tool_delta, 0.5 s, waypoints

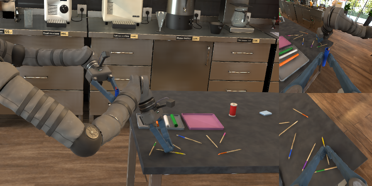R 151 682 1298, 50 85 -18, -34 0 -94, 0. L -57 567 1469, 56 43 -71, -79 -1 -62, 14. Camera 699, 2 35 94, 100 -7 0

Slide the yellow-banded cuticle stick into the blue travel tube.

R515501512500500500500 L500500500500500500487
